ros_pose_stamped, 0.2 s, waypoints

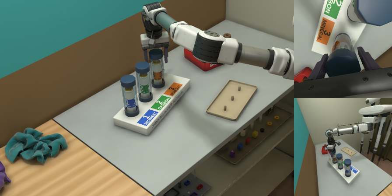R 846 144 1015, 1 0 -100, 62 78 0, 70. Base. Camera -278 1194 1949, 61 -53 -59, -70 -71 -8
pose: {position: {x: 0.8463, y: 0.1437, z: 1.0147}, orientation: {x: 0.328, y: 0.945, z: 0.001, w: 0.003}}
gripper: {position: 0.0696}
base: {forward: 0.0000, left: 0.0000, turn_left: 0.000}

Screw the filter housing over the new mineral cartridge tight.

pose: {position: {x: 0.8461, y: 0.1439, z: 1.0146}, orientation: {x: 0.295, y: 0.955, z: 0.002, w: 0.003}}
base: {forward: 0.0001, left: -0.0001, turn_left: 0.000}
